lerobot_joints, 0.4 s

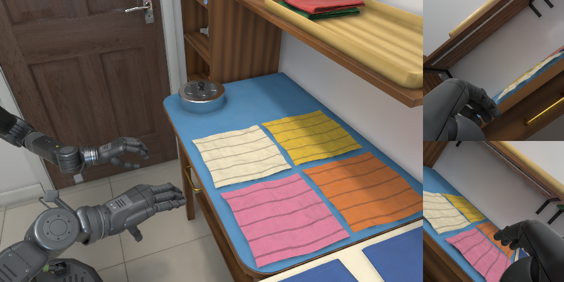R joints 58 90 -56 133 -143 30 -125, 477 -280 922, 47 17 -86, 81 29 50, 96, tips 15 -12 123, 21 106 124, 4 106 125, -13 107 122, -28 104 102. L joints 16 36 -50 118 -55 -50 82, 492 119 748, 76 -7 -65, -64 7 -76, 33, tips 15 -22 124, 21 -69 125, 4 -71 125, -13 -72 122, -27 -74 109. Torso joints 192. Base. Camera 440 -760 1470, 26 75 -61, 94 -35 -3
{"right_j1.pos": 58.2, "right_j2.pos": 89.8, "right_j3.pos": -55.5, "right_j4.pos": 133.4, "right_j5.pos": -143.4, "right_j6.pos": 29.8, "right_j7.pos": -125.1, "right_grip.pos": 100, "right_thumb_x.pos": 14.9, "right_thumb_y.pos": -12.0, "right_thumb_z.pos": 123.1, "right_index_x.pos": 21.1, "right_index_y.pos": 105.7, "right_index_z.pos": 124.2, "right_middle_x.pos": 4.0, "right_middle_y.pos": 106.3, "right_middle_z.pos": 125.3, "right_ring_x.pos": -12.5, "right_ring_y.pos": 106.7, "right_ring_z.pos": 121.6, "right_little_x.pos": -28.2, "right_little_y.pos": 104.4, "right_little_z.pos": 102.2, "left_j1.pos": 15.6, "left_j2.pos": 35.6, "left_j3.pos": -49.7, "left_j4.pos": 118.3, "left_j5.pos": -54.7, "left_j6.pos": -50.0, "left_j7.pos": 82.1, "left_grip.pos": 35, "left_thumb_x.pos": 15.2, "left_thumb_y.pos": -22.0, "left_thumb_z.pos": 124.2, "left_index_x.pos": 21.1, "left_index_y.pos": -69.3, "left_index_z.pos": 124.9, "left_middle_x.pos": 4.3, "left_middle_y.pos": -71.5, "left_middle_z.pos": 124.9, "left_ring_x.pos": -12.7, "left_ring_y.pos": -72.1, "left_ring_z.pos": 121.6, "left_little_x.pos": -27.5, "left_little_y.pos": -74.1, "left_little_z.pos": 109.0, "t1.pos": 192.4, "forward.pos": 0.0, "left.pos": 0.0, "turn_left.pos": 0.0}

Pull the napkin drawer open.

{"right_j1.pos": 58.2, "right_j2.pos": 89.8, "right_j3.pos": -55.6, "right_j4.pos": 133.4, "right_j5.pos": -143.5, "right_j6.pos": 29.8, "right_j7.pos": -125.1, "right_grip.pos": 100, "right_thumb_x.pos": 14.9, "right_thumb_y.pos": -12.0, "right_thumb_z.pos": 123.1, "right_index_x.pos": 21.1, "right_index_y.pos": 105.6, "right_index_z.pos": 124.3, "right_middle_x.pos": 3.9, "right_middle_y.pos": 106.3, "right_middle_z.pos": 125.3, "right_ring_x.pos": -12.6, "right_ring_y.pos": 106.7, "right_ring_z.pos": 121.6, "right_little_x.pos": -28.2, "right_little_y.pos": 104.3, "right_little_z.pos": 102.2, "left_j1.pos": 19.0, "left_j2.pos": 22.8, "left_j3.pos": -52.6, "left_j4.pos": 98.1, "left_j5.pos": -83.2, "left_j6.pos": -49.3, "left_j7.pos": 102.6, "left_grip.pos": 35, "left_thumb_x.pos": 15.2, "left_thumb_y.pos": -22.0, "left_thumb_z.pos": 124.4, "left_index_x.pos": 21.1, "left_index_y.pos": -71.1, "left_index_z.pos": 125.2, "left_middle_x.pos": 4.3, "left_middle_y.pos": -71.2, "left_middle_z.pos": 125.1, "left_ring_x.pos": -12.7, "left_ring_y.pos": -72.7, "left_ring_z.pos": 121.6, "left_little_x.pos": -27.9, "left_little_y.pos": -74.3, "left_little_z.pos": 109.1, "t1.pos": 192.4, "forward.pos": -0.1, "left.pos": 0.0, "turn_left.pos": 0.0}
